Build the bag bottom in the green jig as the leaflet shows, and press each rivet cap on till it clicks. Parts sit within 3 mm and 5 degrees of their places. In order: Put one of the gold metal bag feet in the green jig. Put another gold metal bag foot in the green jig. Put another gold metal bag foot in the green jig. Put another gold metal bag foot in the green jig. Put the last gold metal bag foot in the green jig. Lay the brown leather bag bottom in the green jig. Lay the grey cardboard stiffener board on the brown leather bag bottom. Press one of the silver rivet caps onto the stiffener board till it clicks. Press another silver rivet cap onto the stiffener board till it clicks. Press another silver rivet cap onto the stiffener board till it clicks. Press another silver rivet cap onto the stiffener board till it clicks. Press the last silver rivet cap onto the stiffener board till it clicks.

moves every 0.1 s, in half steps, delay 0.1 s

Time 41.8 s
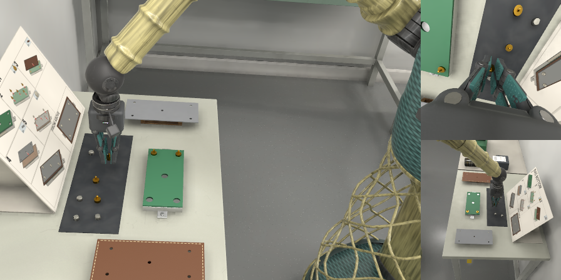C539 R455712490499600500400499495011e536573528

R597498480
R599498480
R593498483
R580500486
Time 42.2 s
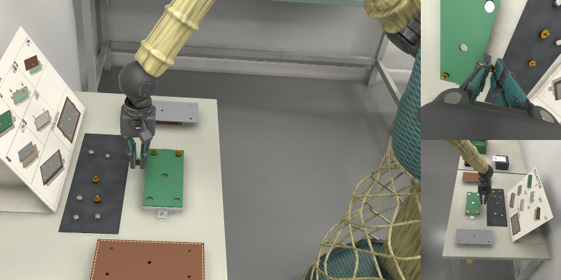C539 R475711486499600500400499495011e544562524

R560506489
R539516493
R521524495
R506526497
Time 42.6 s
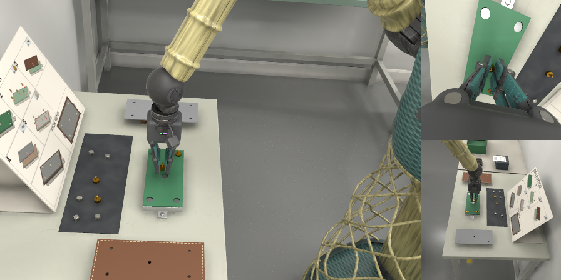C539 R488713484499600500400499495011e549557520

R500524500
R500518500
R500510500
hold
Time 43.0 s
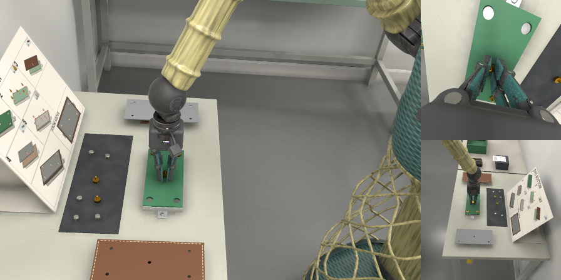C539 R489718484500600500400500495011e547561519

hold
R500500500500500500511
hold
hold
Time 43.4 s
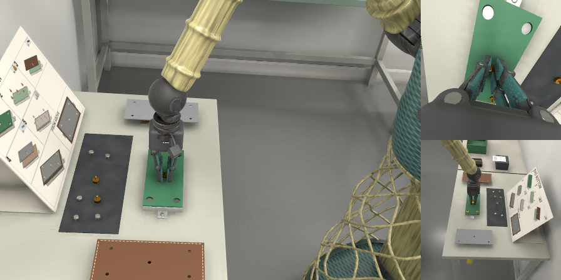C539 R489718484500600500400500495012e547561519

hold
R500498500
R500486500e508490497
R498474500
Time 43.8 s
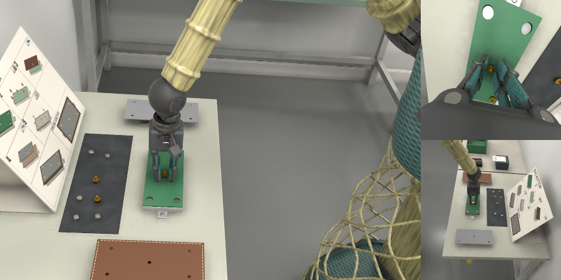C539 R489718484500600500400500495022e547561519

R488470497
R472476497
R448486494
R429496491
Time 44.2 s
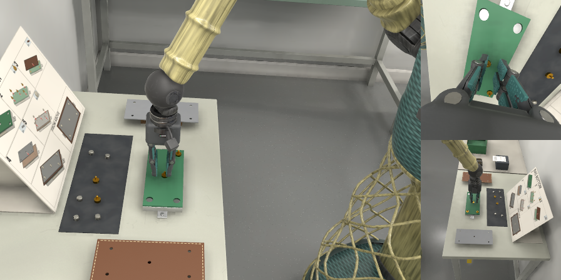C539 R486713483499600500400499495022e548558520

R411500489
R399498489
R397500489
R401504490
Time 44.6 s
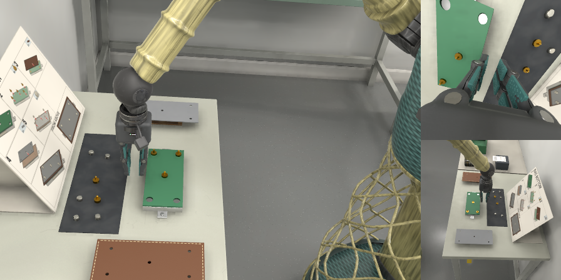C539 R468712481500600500400500495022e541568521

R415510489
R435516492
R460520495
R480520496
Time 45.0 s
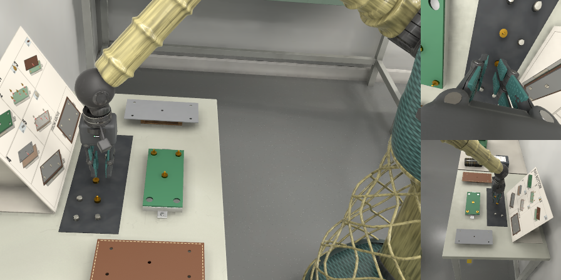C539 R449714479501600500400501495022e533581521

R494510497
hold
hold
R502500500
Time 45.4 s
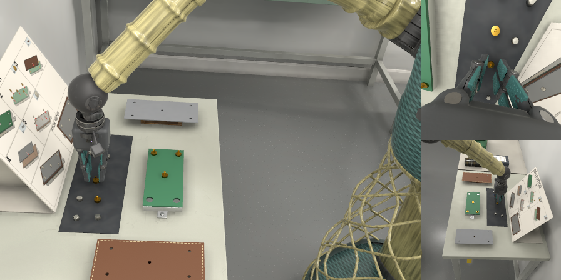C539 R446717479500600500400500495022e532585520

hold
hold
R500506500
R500512500
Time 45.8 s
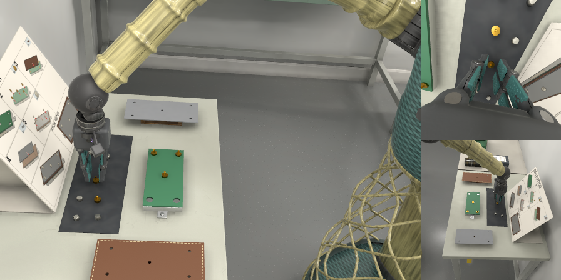C539 R446717479500600500400500495022e532585520

R500516500
R500516498498500502500
R500516498
R502512500
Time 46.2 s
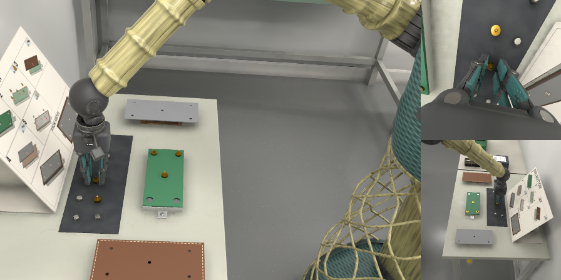C539 R446720479499600499400499495022e531587520

hold
R500502500
R500500500500500500478
hold
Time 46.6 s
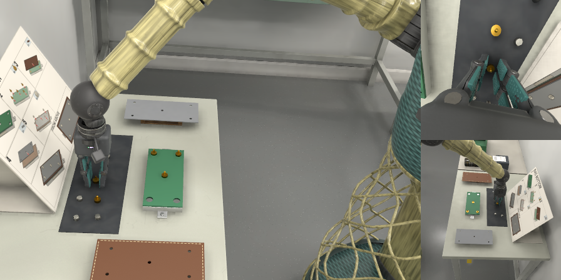C539 R446722479499600499400499495022e530588520

hold
hold
R502498500
R502488500
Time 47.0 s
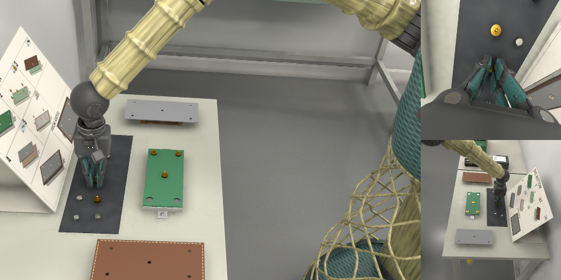C539 R446722479499600499400499495011e530588520

R502474498
R504458499
R509452495
R524462489
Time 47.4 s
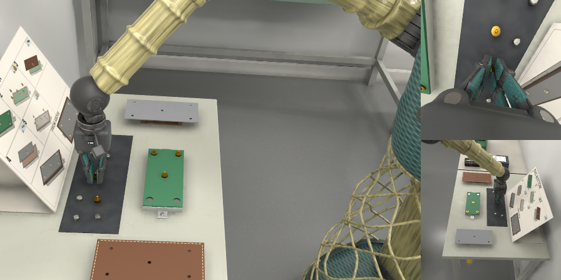C539 R447717479499600499400499495011e532584521

R541476481
R562488471
R577494463
R586498458e537460460
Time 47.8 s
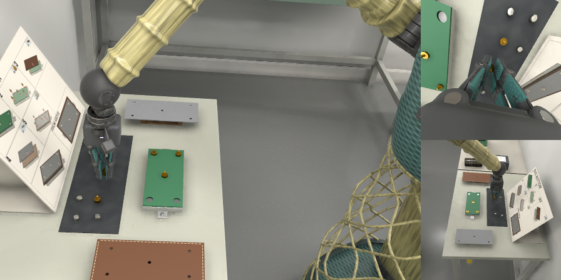C539 R455711475499600499400499495011e537576519

R588498457
R581500462
R570500468
R551508476
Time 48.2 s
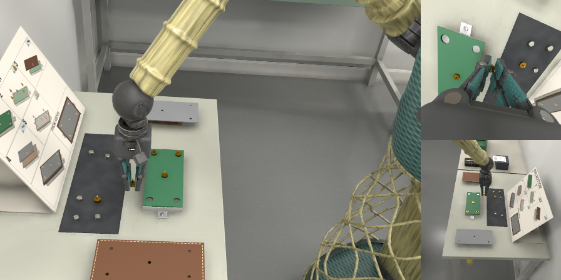C539 R473711466499600499400498495011e545567511

R534516482
R519524490
R506526497
R500524500
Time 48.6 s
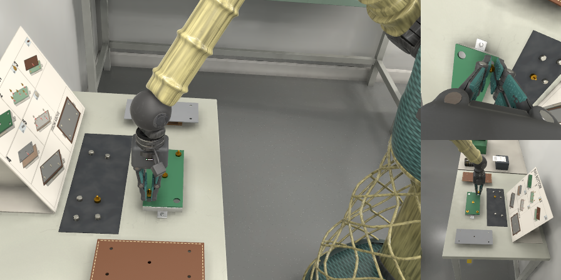C539 R482714462499600499400499495011e547566507

R500518500
hold
R500502500
hold
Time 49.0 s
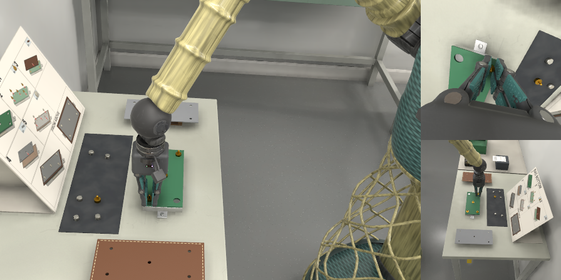C539 R482718462499600499400499495011e546568506

hold
hold
hold
R502500500500500500512
hold
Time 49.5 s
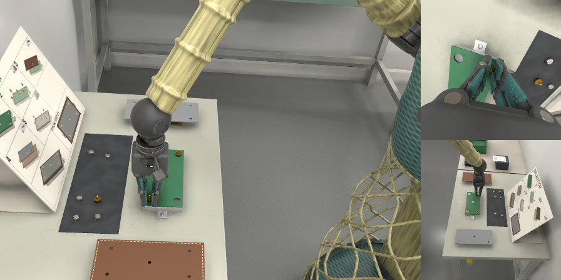C539 R482718462499600499400499495011e546568506

hold
hold
R500494500
R500482500
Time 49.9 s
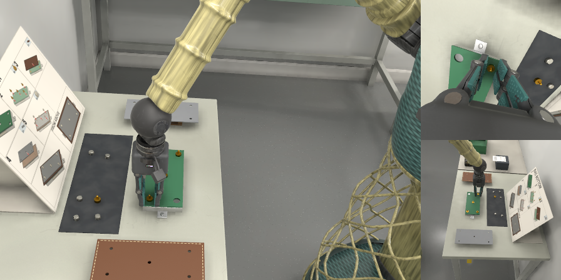C539 R482718462499600499400499495023e546568506

R494472499
R482470500
R460476499
R436488500
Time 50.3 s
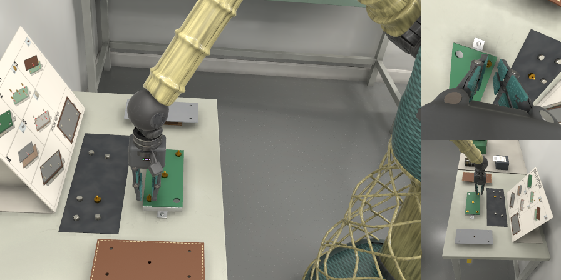C539 R479713462499600499400499495023e547566508

R417498500
R405502500
R407506501
R423514501
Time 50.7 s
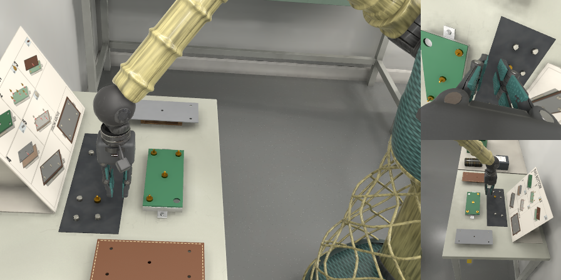C539 R460712462500600499400500495023e540575510

R446520499
R470522498
R490516499
R498506500
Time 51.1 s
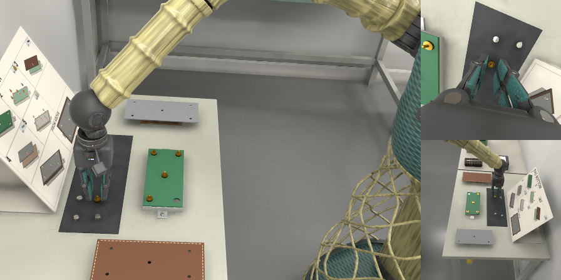C539 R450717462500600499400500495023e534586511

hold
hold
hold
R502506500
R502512498
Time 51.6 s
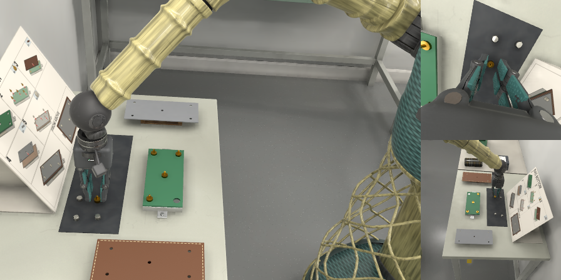C539 R450717463499600499400499495023e534586510

R500516498502498500500
R500516498
R500516500
R500512500
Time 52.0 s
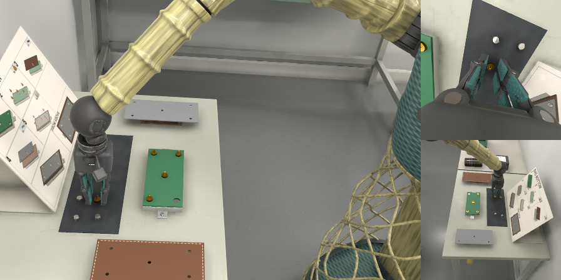C539 R450720462499600500400499494023e533589509

hold
hold
R502500500500500500477
hold
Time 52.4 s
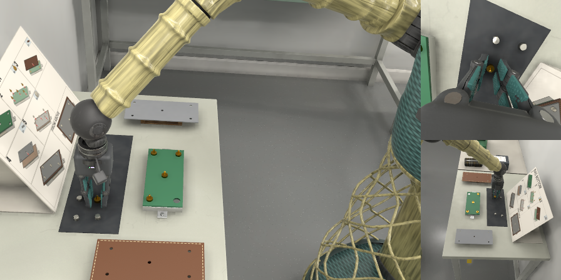C539 R450722462499600500400499494023e533590509

hold
hold
R500496500
R500488500
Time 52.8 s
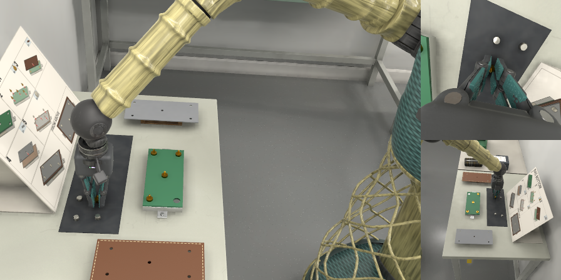C539 R450722462499600500400499494011e533590509

R500476500
R504460499
R508452499
R524460499
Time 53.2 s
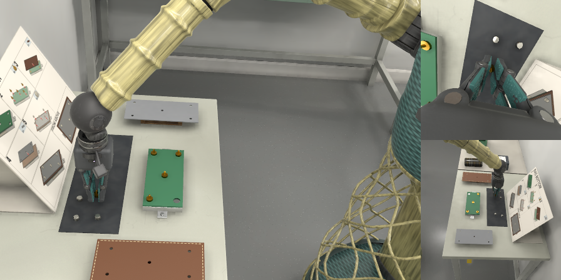C539 R450716462499600500400499494011e534586510

R544476501
R564488500
R581494500
R593498499e540444485
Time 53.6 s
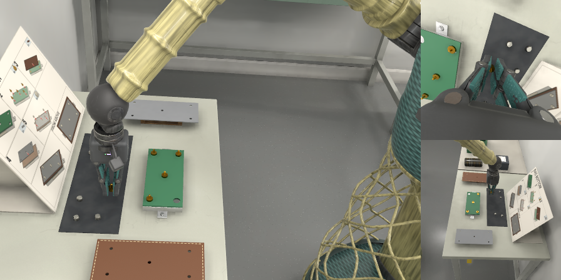C539 R461711462499600500400499494011e539577510

R599500500
R599498500
R596498502
R587498501
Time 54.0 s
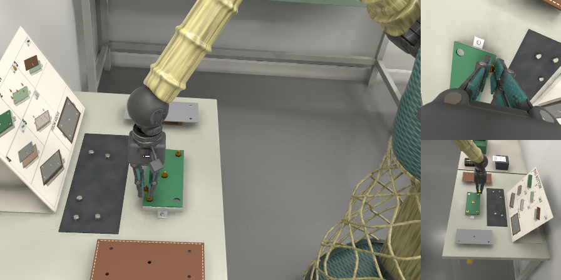C539 R482711463498600500400498494011e548565508

R575500499
R555508499
R534518500
R518524500
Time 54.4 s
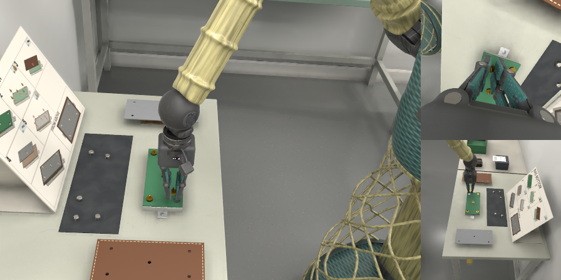C539 R497712463499600500400499494011e555558505

R506526501
R502524500
R500518500
R500510500
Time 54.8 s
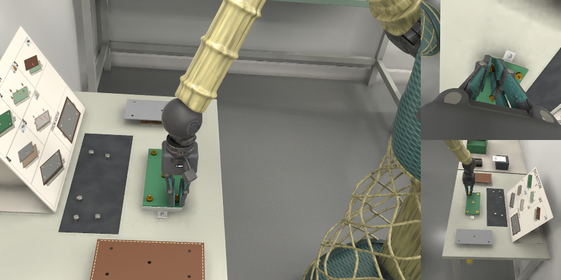C539 R498718463499600500400499494011e553560504

hold
hold
hold
R500498500500500500511
hold
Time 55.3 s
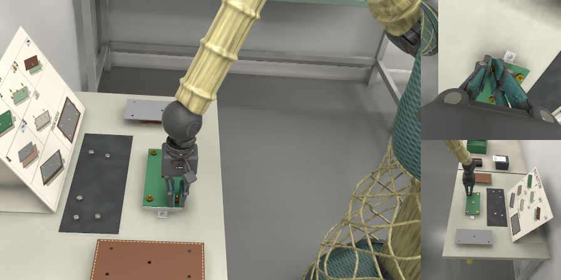C539 R498719463499600500400499494011e553561503

hold
hold
R500494500
R500480500
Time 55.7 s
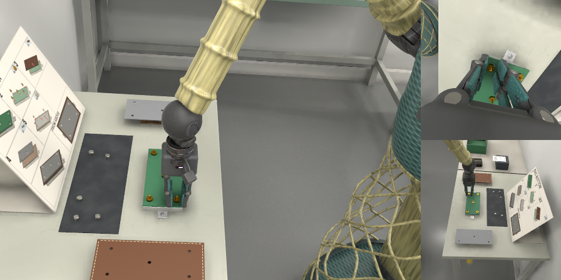C539 R498718463499600500400499494022e553561503

R502470498500502502492
R505464495498508504500
R509468489493512507500
R512474483488518513500
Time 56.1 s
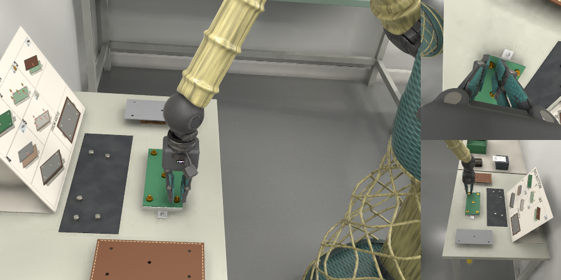C539 R498713462498600499400498496014e556557504

R515478480484518518500
R517478476481516524500
R519480476478510528500
R519486476478502530500
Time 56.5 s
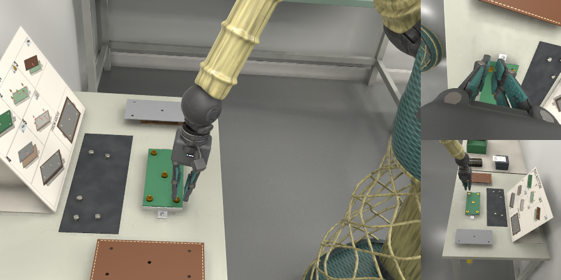C539 R501708458484598489402485510014e563550503

R517492480480496532500
R515494480482490532500
R514498482484486530500
R512500483484482530500
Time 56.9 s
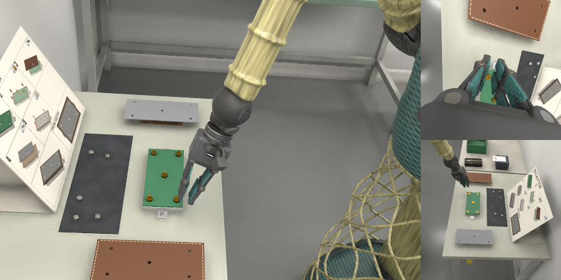C539 R505705454463589474407465512014e571546498

R510502485484480530500
R510502485486480529500e487518488
R510504487488480529500e483522488
R508504487488478529500e484526484
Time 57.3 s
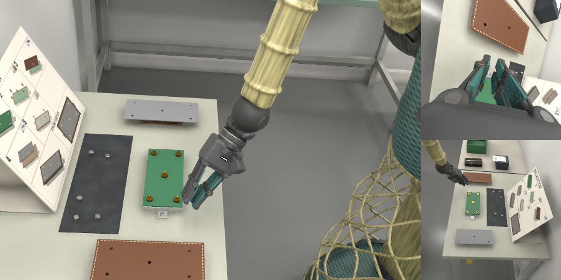C539 R507706450449575459416446504014e571548495

R508506487488476529500e482532480
R509506489489476527500e478534479
R509506489491476527500e476536481
R507506489491476527500
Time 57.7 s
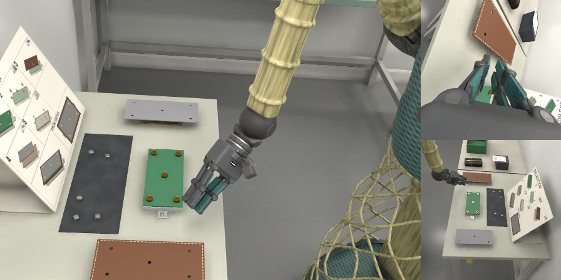C539 R509707448443560444429429496014e567555491

R507508489491476527500
R507508489490474529500
R509508491493474527500
R509508491493474527500
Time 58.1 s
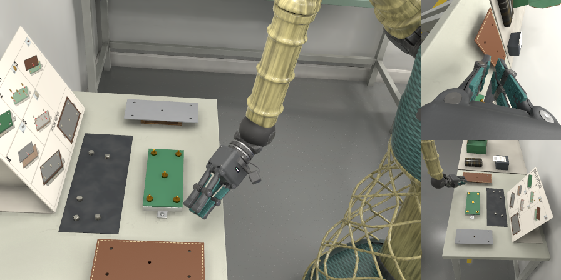C539 R511708445444544430447416489014e562564486

R507508491493474527500
R507510491493474527500
R507510489495474528500
R509512489495474528500
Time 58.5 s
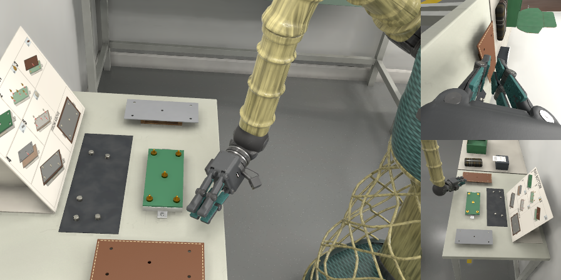C539 R513710443451529418468406485014e557574482

R509510491495476526500e476542495
R509510493495478522500e463532522
R504506497496482516500e466522528
R502504498497488512500
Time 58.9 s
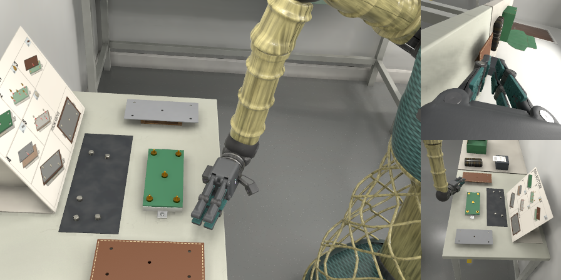C539 R515712441463518409489402485014e551583481

R502502496499494506500
R502500496
hold
R500500502
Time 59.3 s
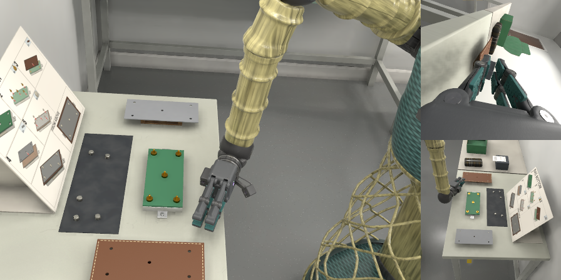C539 R515713441467516407495401485014e550585482

hold
hold
R499510494
R496522485
